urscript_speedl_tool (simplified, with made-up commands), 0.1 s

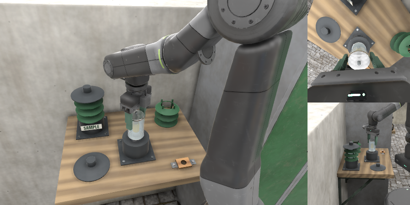R -35 446 541, 0 100 0, 52 0 86, 68. Camera 596, 3 56 83, 100 -6 0

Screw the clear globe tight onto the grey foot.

speedl(in_tool([0.000, 0.000, 0.000, 0.01, 0.00, -2.04]), a=5)
rq_move(98)
